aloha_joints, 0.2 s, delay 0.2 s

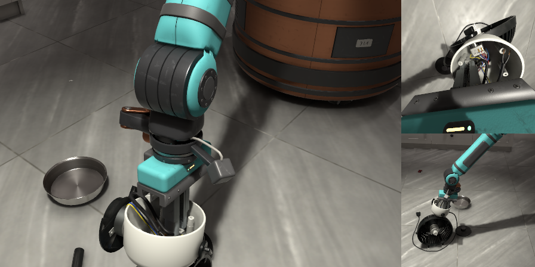R joints -14 64 73 4 34 95, 1030 244 264, 14 8 -99, 99 8 15, 8. Camera 1340 536 754, -62 -49 -61, -62 78 0
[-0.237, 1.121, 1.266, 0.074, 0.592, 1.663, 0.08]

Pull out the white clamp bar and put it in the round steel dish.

[-0.238, 1.096, 1.289, 0.065, 0.600, 1.671, 0.05]
